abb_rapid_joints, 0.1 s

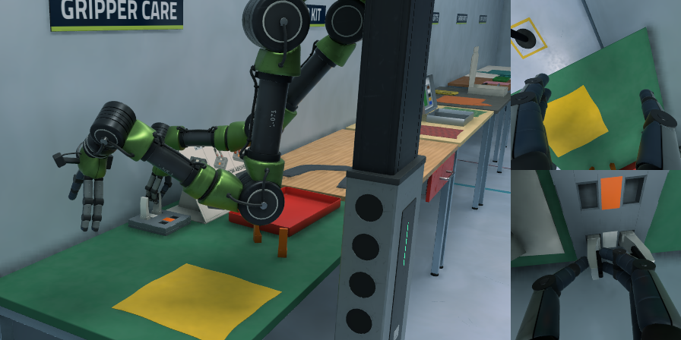R joints -12 31 54 -40 -81 -68, 689 -160 82, 25 5 -97, -2 100 5, 13, tips 0 -17 144, 12 13 146, -12 13 146. L joints 41 -2 127 42 -93 119, 443 420 258, 24 9 -97, 85 -51 17, 126, tips 0 75 145, 12 -74 147, -12 -74 147. Torso joints 734. Base. Camera -474 1321 697, 46 -85 -26, -88 -48 4
T_ROB_R: MoveAbsJ [-12.2,30.6,54.1,-39.5,-81.5,-68.2], vmax, fine, tool0;
T_ROB_R: g_MoveTo 12.9;
T_ROB_R: Set_thumb [0.0,-16.8,144.4];
T_ROB_R: Set_index [11.5,13.1,146.2];
T_ROB_R: Set_middle [-11.5,13.3,146.0];
T_ROB_L: MoveAbsJ [41.1,-2.3,126.9,42.4,-92.5,119.3], vmax, fine, tool0;
T_ROB_L: g_MoveTo 126.1;
T_ROB_L: Set_thumb [0.0,75.2,145.4];
T_ROB_L: Set_index [11.5,-74.1,146.5];
T_ROB_L: Set_middle [-11.5,-74.1,146.5];
Set_torso [733.7];
Set_base [0.0,0.0,0.0];

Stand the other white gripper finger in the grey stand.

T_ROB_R: MoveAbsJ [-12.2,30.6,54.1,-39.5,-81.5,-68.3], vmax, fine, tool0;
T_ROB_R: g_MoveTo 0.2;
T_ROB_R: Set_thumb [0.0,-8.7,141.7];
T_ROB_R: Set_index [11.5,5.8,143.3];
T_ROB_R: Set_middle [-11.5,6.0,143.1];
T_ROB_L: Set_thumb [0.0,71.2,145.4];
T_ROB_L: Set_index [11.5,-70.1,146.5];
T_ROB_L: Set_middle [-11.5,-70.1,146.5];
Set_base [0.1,0.0,0.0];
